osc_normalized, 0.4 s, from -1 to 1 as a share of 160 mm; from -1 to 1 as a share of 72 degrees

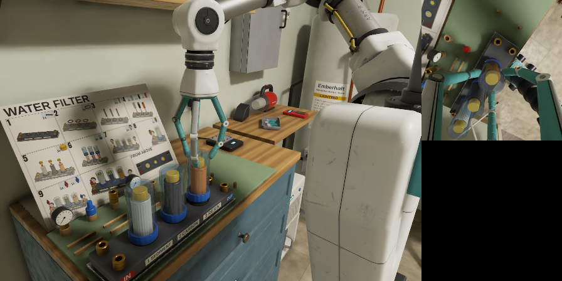R 385 -19 160, 1 0 -100, -99 -16 -1, 49, tips 0 -30 199, 27 14 199, -28 16 199. Base. Camera -37 363 433, 66 -65 -38, -70 -71 2

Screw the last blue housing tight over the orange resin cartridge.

[-0.003, -0.001, -0.002, 0.001, 0.002, -0.681, 0.61, 0.000, 0.000, 0.000, 0.000, 0.000, 0.000, 0.003, 0.008, -0.001, 0.000, 0.000, 0.000]
